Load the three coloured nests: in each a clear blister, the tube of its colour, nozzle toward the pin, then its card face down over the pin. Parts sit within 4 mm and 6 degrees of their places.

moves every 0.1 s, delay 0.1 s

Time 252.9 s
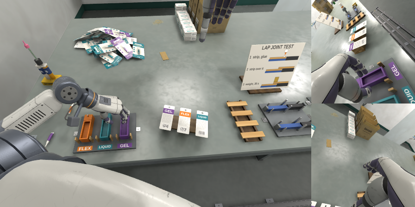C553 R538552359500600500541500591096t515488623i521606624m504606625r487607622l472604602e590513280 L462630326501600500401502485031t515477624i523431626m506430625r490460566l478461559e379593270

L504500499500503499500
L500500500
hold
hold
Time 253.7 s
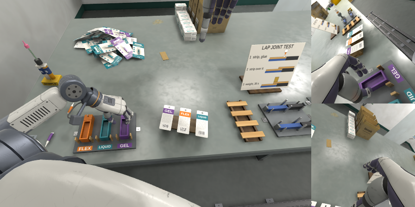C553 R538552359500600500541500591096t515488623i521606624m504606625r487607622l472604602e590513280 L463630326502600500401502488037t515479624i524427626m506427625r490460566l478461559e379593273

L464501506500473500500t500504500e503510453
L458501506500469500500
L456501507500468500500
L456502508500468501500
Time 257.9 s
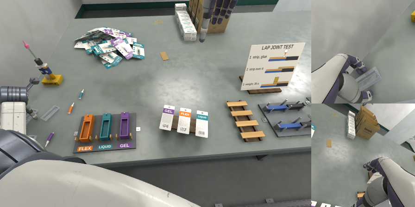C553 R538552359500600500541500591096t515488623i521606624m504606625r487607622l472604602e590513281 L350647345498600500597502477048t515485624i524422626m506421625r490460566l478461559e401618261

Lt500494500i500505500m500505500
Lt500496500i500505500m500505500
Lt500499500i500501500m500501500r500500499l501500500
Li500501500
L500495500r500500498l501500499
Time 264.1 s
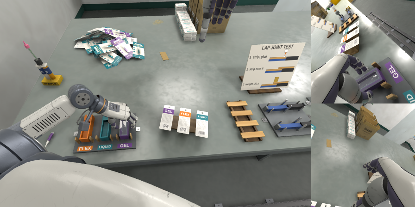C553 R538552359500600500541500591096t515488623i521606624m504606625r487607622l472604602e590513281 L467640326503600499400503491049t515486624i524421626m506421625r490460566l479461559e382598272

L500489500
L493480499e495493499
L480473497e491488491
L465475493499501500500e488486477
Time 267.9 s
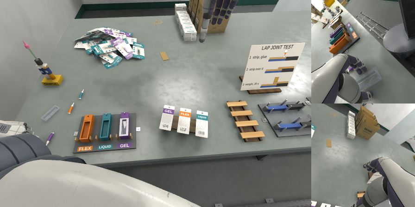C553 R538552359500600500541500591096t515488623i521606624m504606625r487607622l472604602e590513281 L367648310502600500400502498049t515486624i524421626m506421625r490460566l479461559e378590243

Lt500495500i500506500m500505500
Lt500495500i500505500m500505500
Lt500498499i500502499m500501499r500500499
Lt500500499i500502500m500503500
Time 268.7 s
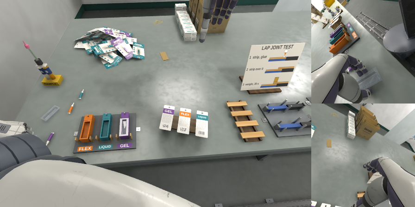C553 R538552359500600500541500591096t515488623i521606624m504606625r487607622l472604602e590513281 L367648310502600500400502498036t515480625i524429626m506429625r490460565l479461559e377590243

hold
hold
L500498500
L500494500
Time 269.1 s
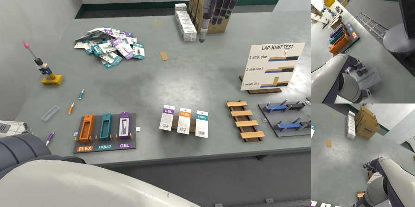C553 R538552359500600500541500591096t515488623i521606624m504606625r487607622l472604602e590513281 L367648310502600500400502498036t515480624i524430626m506429625r490460565l478461558e377590243

L501486500
L503477501
L512471503
L526468505
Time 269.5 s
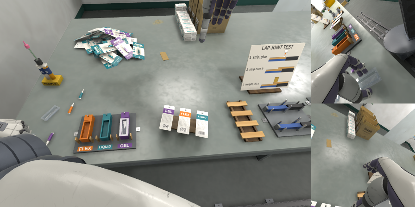C553 R538552359500600500541500591096t515488623i521606624m504606625r487607622l472604602e590513281 L367643310502600500400502498036t515480624i524430626m506429625r490460565l478461558e377589242

L540473508500499500500
L549483509e504504493
L554490510e504506496
L555493511500499499500e504507499
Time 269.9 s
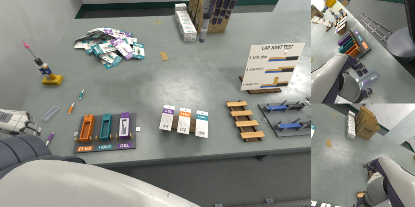C553 R538552359500600500541500591096t515488623i521606624m504606625r487607622l472604602e590513281 L381632313501600500400501498036t515480624i524430626m506429625r490460565l478461558e378589239

L555495511500498499500
L555496511
L555498511
L555500512500499499500
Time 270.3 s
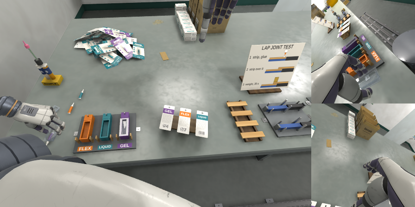C553 R538552359500600500541500591096t515488623i521606624m504606625r487607622l472604602e590513281 L403630317501600500400501496036t515480624i524430626m506429625r490460565l478461558e379592240

L555502511500498499500
L554502511
L554502511501499500500
L552502511501499500500
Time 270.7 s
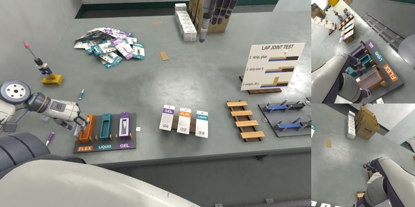C553 R538552359500600500541500591096t515488623i521606624m504606625r487607622l472604602e590513281 L425630321502600499400502494036t515480624i524430626m506429625r490460565l478461558e380595246

L545502509
L534502507500499499500
L520502504
hold
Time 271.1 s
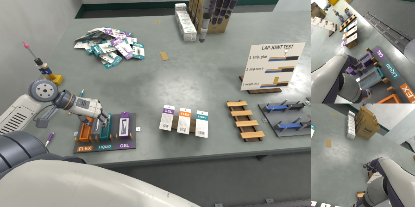C553 R538552359500600500541500591096t515488623i521606624m504606625r487607622l472604602e590513281 L443631324501600500400501493036t515480624i524430626m506429625r490460565l478461558e380597256

hold
hold
L502505500501499501500e499499499
L504510500502499501500e500500498
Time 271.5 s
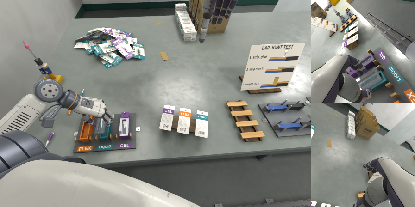C553 R538552359500600500541500591096t515488623i521606624m504606625r487607622l472604602e590513281 L445631325502600500400502493036t515480624i524430626m506429625r490460565l478461558e381597257

L504513500
L502514500
L500513500
L500511500500499501500
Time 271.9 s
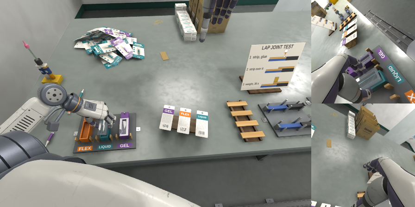C553 R538552359500600500541500591096t515488623i521606624m504606625r487607622l472604602e590513281 L446636325501600502400501492036t515480624i524430626m506429625r490460565l478461558e381598256

L500510500
L500509500500500500500
hold
hold
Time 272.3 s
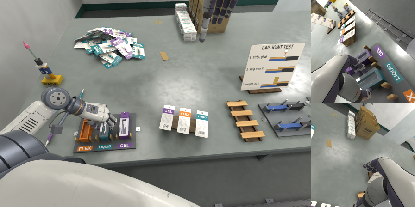C553 R538552359500600500541500591096t515488623i521606624m504606625r487607622l472604602e590513281 L446640325500600502400500491036t515480624i524430626m506429625r490460565l478461558e381599256

hold
Lt500499500
Li500501500
Lt500501500i500499500m500499500
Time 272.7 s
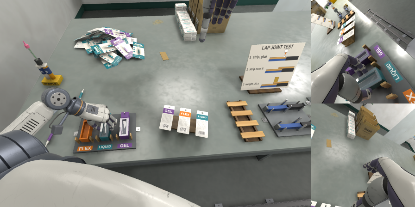C553 R538552359500600500541500591096t515488623i521606624m504606625r487607622l472604602e590513281 L446640325501600502400501492036t515480624i524430626m506429625r490460565l478461558e382599255

Lt500503500i500496500m500496500
Lt500506500i500494500m500494500
Li500492500m500494500r500500501l500500501
Lt500503500i500495500
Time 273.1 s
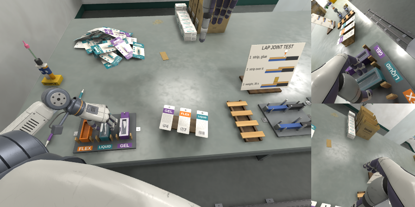C553 R538552359500600500541500591096t515488623i521606624m504606625r487607622l472604602e590513281 L446640325501600502400501492044t515484625i524425626m506424626r490460565l478461558e382599255

hold
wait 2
L500499500
L500493500
L498485500
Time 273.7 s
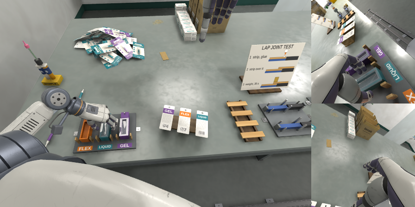C553 R538552359500600500541500591096t515488623i521606624m504606625r487607622l472604602e590513281 L446640325501600502400501492049t515486624i524421626m506421626r490460566l478461559e382599255

L488476504500502500500
L474472508500505500500
L459481514500509500500
L449493517500511500500
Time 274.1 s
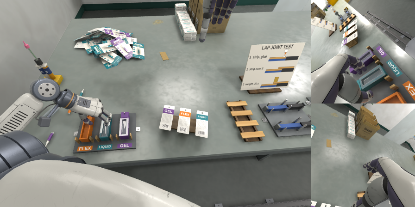C553 R538552359500600500541500591096t515488623i521606624m504606625r487607622l472604602e590513281 L440631327501600502400501496049t515486624i524421626m506421626r490460566l478461559e379596257

L444501519499511500500
L444503518499511500500
L444504518499512500500
L444504518500512500500
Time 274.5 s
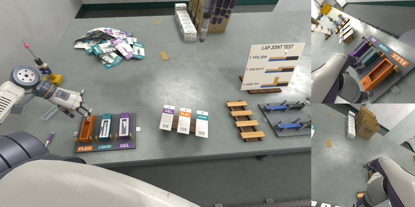C553 R538552359500600500541500591096t515488623i521606624m504606625r487607622l472604602e590513281 L418631334502600501401502512049t515486624i524421626m506421626r490460566l478461559e377591261

L444504519500512501500
L444504519500512501500
L443505519499512501500
L445505518499511501500e495472535
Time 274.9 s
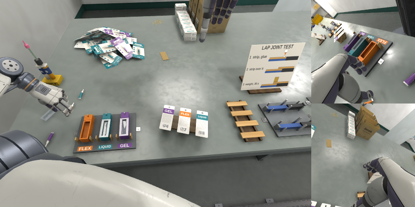C553 R538552359500600500541500591096t515488623i521606624m504606625r487607622l472604602e590513281 L396632342503600501404502528049t515486624i524421626m506421626r490460566l478461559e374585271

L448505518499511501500e495462538
L451505517500511501500e499462540
L458504514500509501500
L468502510500506501500
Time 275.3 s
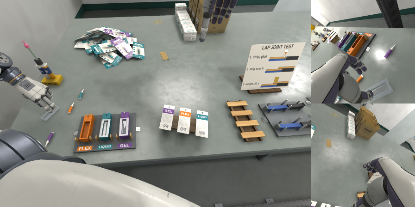C553 R538552359500600500541500591096t515488623i521606624m504606625r487607622l472604602e590513281 L375634348503600499409503542049t515486624i524421626m506421626r490460566l478461559e373572285

L481501506
L492500502
L498501500500501501500
hold
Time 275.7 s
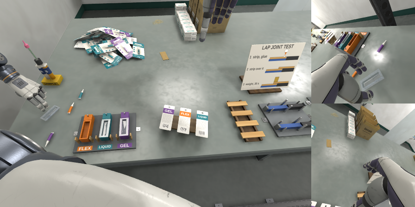C553 R538552359500600500541500591096t515488623i521606624m504606625r487607622l472604602e590513280 L369634350502600499411502545049t515486624i524421626m506421626r490460566l478461559e376570293

hold
hold
L505507499500499500500
L509515498
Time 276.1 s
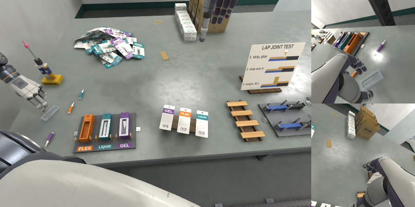C553 R538552359500600500541500591096t515488623i521606624m504606625r487607622l472604602e590513281 L369634350502600499411502546049t515486624i524421626m506421626r490460566l478461559e376570294

L512524498500499500500
L511528499500499500500
L508525499
L503518500
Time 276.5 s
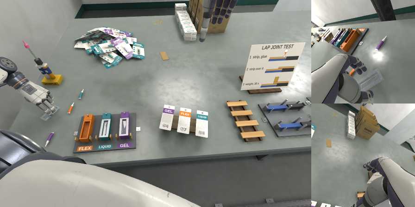C553 R538552359500600500541500591096t515488623i521606624m504606625r487607622l472604602e590513281 L373644350502600499410502545049t515486624i524421626m506421626r490460566l478461559e377574292

L500509500
hold
hold
hold
Lt500493500i500506500m500505500
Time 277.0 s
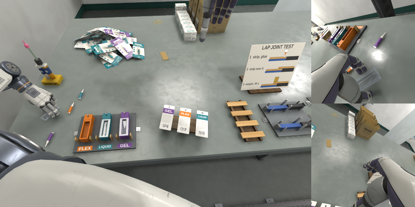C553 R538552359500600500541500591096t515488623i521606624m504606625r487607622l472604602e590513281 L373647350502600499410502544049t515486624i524421626m506421626r490460566l478461559e378577293

hold
Li500506500m500505500
Lt500495500i500504500m500505500
Lt500499500i500502500m500501500l501500500
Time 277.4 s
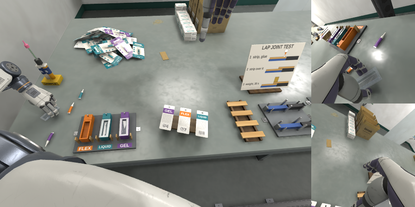C553 R538552359500600500541500591096t515488623i521606624m504606625r487607622l472604602e590513281 L373647350502600499410502544037t515479625i524427626m506427626r490460566l478461559e378577293

Lt500499500m500501500r500500499
Ll501500499
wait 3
L500499500
L500496500
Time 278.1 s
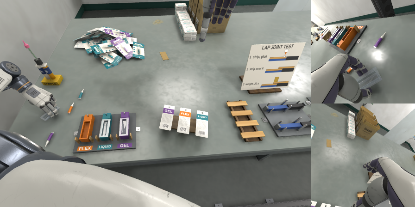C553 R538552359500600500541500591096t515488623i521606624m504606625r487607622l472604602e590513281 L373647350502600499410502544036t515479625i524428626m506428626r491460565l479461558e378577293

L501491500
L502482500500499500500
L504474498500498500500
L512473494500496500500
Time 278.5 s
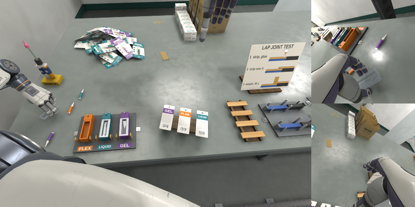C553 R538552359500600500541500591096t515488623i521606624m504606625r487607622l472604602e590513280 L374644350502600499410502544036t515479625i524428626m506428626r491460565l479461558e377575292

L520476490500495500500
L525479487500493500500
L533483483500490499500
L542488478500487499500
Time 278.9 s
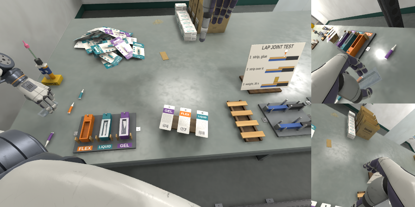C553 R538552359500600500541500591096t515488623i521606624m504606625r487607622l472604602e590513281 L380634346501600499408501538036t515479625i524428626m506428626r491460565l479461558e372571283

L548492475500485500500
L550493474500485500500
L551496474500485499500
L551500475500485499500
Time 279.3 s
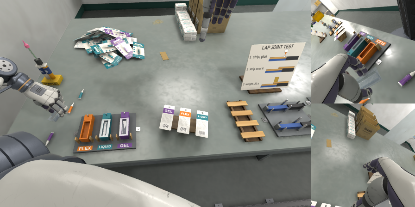C553 R538552359500600500541500591096t515488623i521606624m504606625r487607622l472604602e590513281 L398630337501600500402501520036t515479625i524428626m506428626r491460565l479461558e372581266

L550503475500485499500
L548503476500486499500
L538503481500489499500
L527502487500492499500
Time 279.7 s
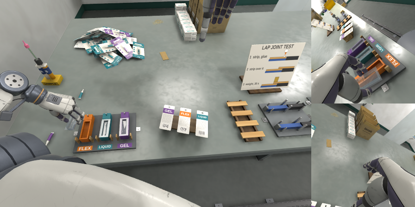C553 R538552359500600500541500591096t515488623i521606624m504606625r487607622l472604602e590513281 L418630327501600500400501500036t515479625i524428626m506428626r491460565l479461558e376589252

L514501494
L505501498
hold
hold
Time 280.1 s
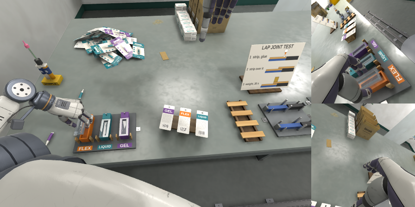C553 R538552359500600500541500591096t515488623i521606624m504606625r487607622l472604602e590513281 L425631323502600500400502492036t515479625i524428626m506428626r491460565l479461558e377591248

hold
L501505500500499501500
L503510500
L503514500500499501500
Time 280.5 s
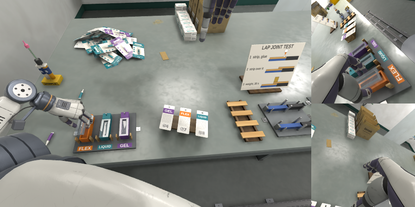C553 R538552359500600500541500591096t515488623i521606624m504606625r487607622l472604602e590513281 L425632323501600500400501492036t515479625i524428626m506428626r491460565l479461558e377591248

L502514500
L501512500
L500511500
L500510500
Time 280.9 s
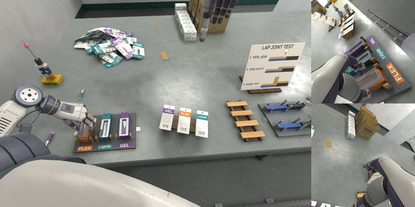C553 R538552359500600500541500591096t515488623i521606624m504606625r487607622l472604602e590513281 L426637323501600500400501491036t515479625i524428626m506428626r491460565l479461558e378593247

L500509500
L500505500
hold
hold
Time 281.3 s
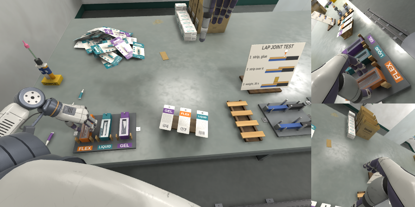C553 R538552359500600500541500591096t515488623i521606624m504606625r487607622l472604602e590513281 L426640323501600500400501491036t515479625i524428626m506428626r491460565l479461558e379593247

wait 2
Lt500501500i500499500m500499500
Lt500504500i500496500m500496500
Lt500506500i500494500m500494500
Lt500506500i500493500m500494500r500500501l500500501
Lt500503500i500496500
hold
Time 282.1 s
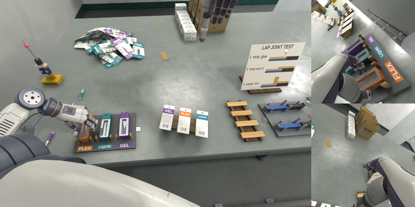C553 R538552359500600500541500591096t515488623i521606624m504606625r487607622l472604602e590513281 L426640323501600500400501491047t515484625i524422626m506422626r491460565l479461558e379593247

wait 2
Lm500501500
L500496500
L500490500
L500481500500500501500
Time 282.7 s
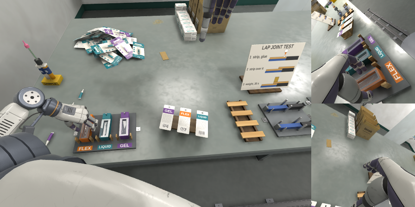C553 R538552359500600500541500591096t515488623i521606624m504606625r487607622l472604602e590513281 L426639323501600500400501491049t515485625i524421626m506421626r491460566l479461559e379593247

L500475500
L500477500
L500483500
L500491500
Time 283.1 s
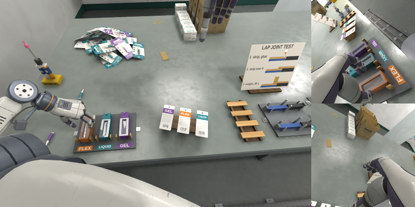C553 R538552359500600500541500591096t515488623i521606624m504606625r487607622l472604602e590513281 L426631323500600501400500491049t515485625i524421626m506421626r491460566l479461559e377591248

L500496500
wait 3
Lt500501500i499499500m500500499
Lt500506501i498492501m499510495
Lt500516501i495483501m498526480
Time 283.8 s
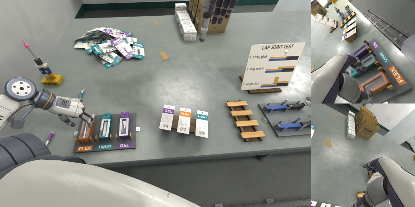C553 R538552359500600500541500591096t515488623i521606624m504606625r487607622l472604602e590513281 L426629323500600500400500491049t515485625i524421626m506422626r491460566l479461559e377591248

Lt500522499i494481499m499532462
Lt501520497i494482496m501523457
Li496490497
Lm501501488
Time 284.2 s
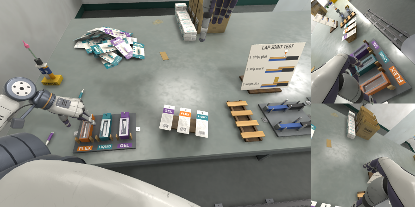C553 R538552359500600500541500591096t515488623i521606624m504606625r487607622l472604602e590513281 L426629323500600500400500491064t515506625i518400625m505455589r491460566l479461559e377591248

Lm500500495
hold
hold
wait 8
L498500500500495499500t499486502i499513502
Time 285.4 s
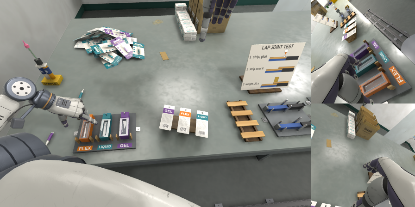C553 R538552359500600500541500591096t515488623i521606624m504606625r487607622l472604602e590513281 L426629323500600500400500491072t515512623i516395624m506456574r491460566l479461559e377591248

L495501499500488499500t500483500i500516500
L491502497501480499500t500484497i500515497
L488502495501474500500t500489490i500511488
L487502495501470500500t501489484i501512484e516507462
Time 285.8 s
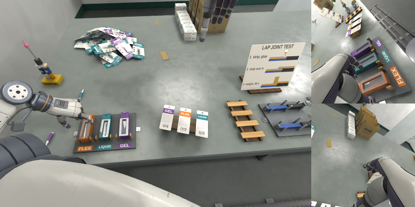C553 R538552359500600500541500591096t515488623i521606624m504606625r487607622l472604602e590513280 L424629323501600501403501477047t515496623i515411624m506456574r491460566l479461559e379593243

L486502495501469500500t501490486i501510487e519508464
L486503496501469500500t501488491i501510493e529520469
L487503496499469501500t501489497i501509498e530523475
L487502496498469502500t501488499i502512500
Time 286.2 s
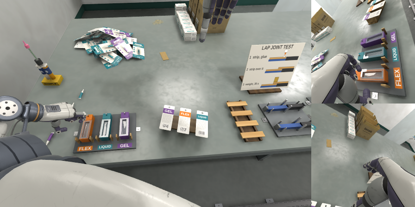C553 R538552359500600500541500591096t515488623i521606624m504606625r487607622l472604602e590513281 L418630321500600502421502439027t517483607i516425608m506456574r491460566l479461559e387598229

L486501496497470502500i501505500
L486501496496471501500t500495500i500505500
L487500497495471501500t500497500i500503500
L486500497494471501500t499507500i500502500
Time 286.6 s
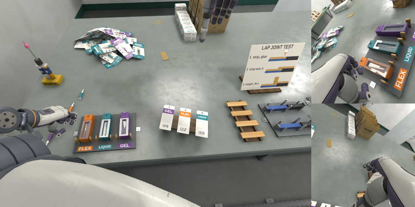C553 R538552359500600500541500591096t515488623i521606624m504606625r487607622l472604602e590513281 L413631319499600498453497412011t517471606i518434608m506456574r491460566l479461559e395603222

L486500497493471500500t499505499i500503499m500500499
L486500497493471499500t500500499i500501500m500500501
L486500497494471498500t501498500i500501500m501500500
L485502497495470498500r499500499l500500499
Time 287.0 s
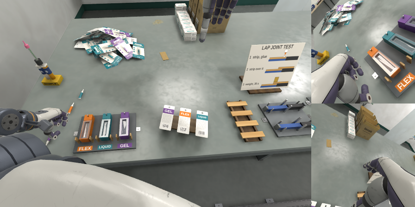C553 R538552359500600500541500591096t515488623i521606624m504606625r487607622l472604602e590513281 L407631318501599489491489401013t517474606i518437608m506456573r491460566l479461559e399606222

L485504496496469498500t500496501m500500501r500500501l500500501
L485506496497468498500t500499500i500501499m499500500r500499500l500499500
L486507495499468499500t500497500i500501500m500500501r500500501l500500501e515512501
L486508495501467500500t500501500i500501500m500500499r500500499l500500499e517512499
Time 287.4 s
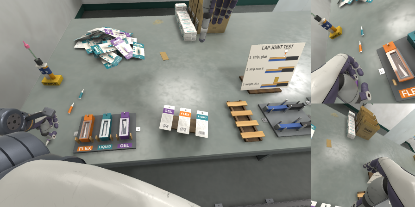C553 R538552359500600500541500591096t515488623i521606624m504606625r487607622l472604602e590513281 L402632316510598486532483407009t517470607i518437608m506456574r490460566l479461559e403610223

L486510494502466502500t500498500m500500501r500500501l500501500e519511499
L487511495502465504500t500500499m500500499r500500499e516509499
L488512494502464506500t500499500m500500501r500500501e507504499
L488512495503463508500t500499500e500502502
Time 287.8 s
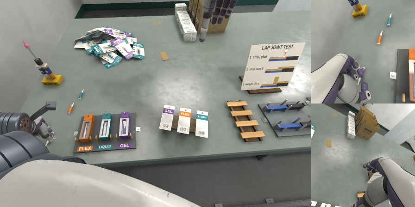C553 R538552359500600500541500591096t515488623i521606624m504606625r487607622l472604602e590513281 L396636314514599494572486432007t517469606i518438608m506457574r490460566l479461559e410615223

L487513495502462510500e500505509
L487513496501462511500e507513519
L489513496500463511500e514519526
L491510497499470509500
